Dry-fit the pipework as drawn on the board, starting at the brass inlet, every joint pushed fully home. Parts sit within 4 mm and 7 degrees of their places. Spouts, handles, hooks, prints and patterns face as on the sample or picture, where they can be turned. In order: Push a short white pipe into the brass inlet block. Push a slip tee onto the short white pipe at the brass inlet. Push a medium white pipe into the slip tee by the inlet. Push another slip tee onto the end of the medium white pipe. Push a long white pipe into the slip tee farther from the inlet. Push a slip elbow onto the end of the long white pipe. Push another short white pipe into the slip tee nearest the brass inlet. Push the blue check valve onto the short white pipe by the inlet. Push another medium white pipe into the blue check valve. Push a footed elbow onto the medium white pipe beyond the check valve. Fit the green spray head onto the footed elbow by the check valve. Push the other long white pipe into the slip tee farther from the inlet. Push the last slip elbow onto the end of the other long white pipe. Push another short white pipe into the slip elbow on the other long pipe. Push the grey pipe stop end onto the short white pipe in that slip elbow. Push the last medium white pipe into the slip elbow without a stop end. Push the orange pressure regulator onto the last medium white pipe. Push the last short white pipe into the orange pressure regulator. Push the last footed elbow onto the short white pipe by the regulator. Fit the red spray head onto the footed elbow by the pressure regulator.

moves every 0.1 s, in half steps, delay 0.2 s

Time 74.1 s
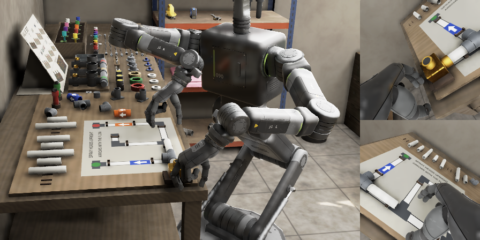C523 R490662631506598482405500468078t515500625i524593626m506593625r490540566l479539560e451602692 L511674548500600500599500515044t515483624i524424625m507424625r490460566l479461560e605637582

R426496560505458504500
R426498560503458503500
R426498560503458503500e480518644
R425498559503458503500
R425498559502458505500
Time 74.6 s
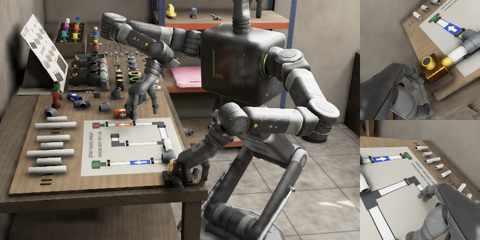C523 R471662647509599489424500435078t515500625i524593626m506593625r490540566l479539560e437603727 L511674548500600500599500515044t515483624i524424625m507424625r490460566l479461560e605637582

R426500560502458505500
R426498560504458506500
R426496560502458505500
R427498558502458505500
R429498559502458505500
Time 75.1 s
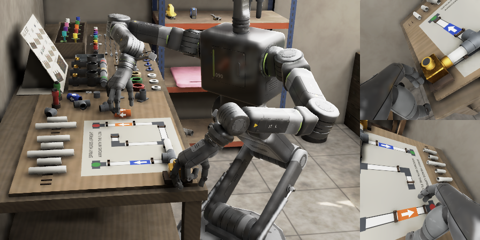C523 R452661662509600495453500412078t515500625i524593626m506593625r490540566l479539560e439610761 L511674548500600500599500515044t515483624i524424625m507424625r490460566l479461560e605637582

R429498559502458505500
R429498559502458507500
R429498559502458507500
R429498559500458506500
R429500559500456506500
